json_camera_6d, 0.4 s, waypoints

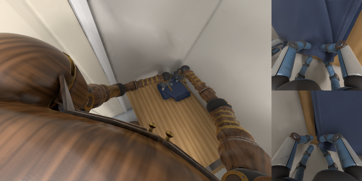R 506 -168 1096, 22 7 97, -92 -32 23, 42, tips 0 -30 179, 27 0 177, 0 32 179, -29 0 179. L 332 -74 1049, 26 16 95, -27 96 -9, 49, tips 0 32 175, 40 -1 179, 0 -36 179, -40 2 179. Base. Camera 972, 0 -44 -90
{"right": {"position": [0.506, -0.168, 1.096], "rotation": [-0.324, 0.946, 0.007, -0.920, -0.317, 0.230], "gripper": 0.042, "thumb": [0.000, -0.030, 0.179], "index": [0.027, 0.000, 0.177], "middle": [0.000, 0.032, 0.179], "ring": [-0.029, 0.000, 0.179]}, "left": {"position": [0.332, -0.074, 1.049], "rotation": [0.929, 0.233, -0.289, -0.268, 0.959, -0.089], "gripper": 0.049, "thumb": [0.000, 0.032, 0.175], "index": [0.040, -0.001, 0.179], "middle": [0.000, -0.036, 0.179], "ring": [-0.040, 0.002, 0.179]}, "base": [0.000, 0.000, 0.000]}

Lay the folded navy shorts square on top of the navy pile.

{"right": {"position": [0.504, -0.170, 1.098], "rotation": [-0.327, 0.945, 0.000, -0.919, -0.318, 0.233], "gripper": 0.043, "thumb": [0.000, -0.032, 0.179], "index": [0.049, 0.005, 0.183], "middle": [0.000, 0.032, 0.179], "ring": [-0.031, 0.000, 0.179]}, "left": {"position": [0.330, -0.078, 1.055], "rotation": [0.929, 0.236, -0.286, -0.270, 0.959, -0.086], "gripper": 0.083, "thumb": [0.000, 0.062, 0.182], "index": [0.041, 0.000, 0.179], "middle": [0.000, -0.041, 0.179], "ring": [-0.041, 0.000, 0.179]}, "base": [0.000, 0.000, 0.001]}
